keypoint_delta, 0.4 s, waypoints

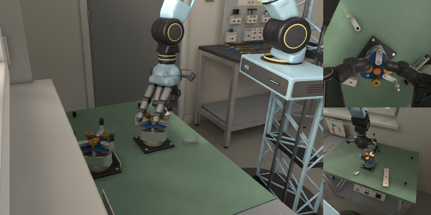R 27 420 939, 2 100 -6, -51 -4 -86, 22, tips 0 -24 158, 30 123 158, 0 21 160, -30 123 159. Base. Camera 562, 1 40 92, 100 -2 0

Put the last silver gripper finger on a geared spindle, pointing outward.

R548507510488501507507501499t500500500i500501499m500500500r500502498 B500500500
